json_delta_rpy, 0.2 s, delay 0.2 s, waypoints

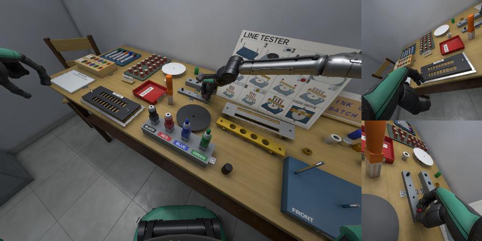R 636 -145 31, -1 0 -100, 98 22 -1, 10, tips 15 34 125, 24 60 126, 6 60 125, -10 40 66, -22 39 60. L 485 425 205, 0 -1 -100, -98 19 0, 47, tips 15 -15 124, 23 -77 125, 6 -78 125, -10 -40 66, -21 -39 59. Base. Camera 167 -2 428, 63 -2 -78, -3 -100 1

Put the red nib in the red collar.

{"right": {"position": {"x": -0.1, "y": -0.2, "z": -1.0}, "rotation": {"roll": 0.0, "pitch": 0.1, "yaw": 0.0}, "grip": 0.00, "thumb": {"thumb_x": -0.2, "thumb_y": 2.0, "thumb_z": -0.8}, "index": {"index_x": -0.8, "index_y": -3.3, "index_z": 0.4}, "middle": {"middle_x": 0.0, "middle_y": -7.7, "middle_z": 0.1}, "ring": {"ring_x": -0.2, "ring_y": -0.1, "ring_z": -0.1}, "little": {"little_x": 0.6, "little_y": 0.1, "little_z": -0.9}}, "left": {"position": {"x": 0.3, "y": -0.9, "z": -0.1}, "grip": 0.50, "thumb": {"thumb_x": -0.2, "thumb_y": 0.3, "thumb_z": -0.1}, "index": {"index_x": 0.0, "index_y": 0.2, "index_z": 0.0}, "middle": {"middle_x": 0.0, "middle_y": -0.1, "middle_z": 0.0}, "ring": {"ring_x": 0.0, "ring_y": -0.1, "ring_z": -0.9}, "little": {"little_x": -0.2, "little_y": -0.4, "little_z": -0.4}}, "base": {"forward": 0.1, "left": -0.2, "turn_left": 0.1}}
